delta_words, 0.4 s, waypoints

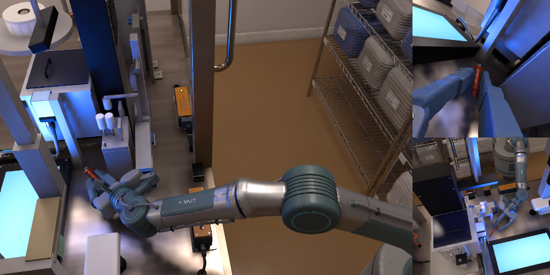R -298 827 618, -62 33 71, 69 -21 70, 16. Camera 848, 0 73 68, 100 0 0

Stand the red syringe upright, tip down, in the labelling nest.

R right 1 down 2 away 2 tipnear 2 cw 1 tipleft 6
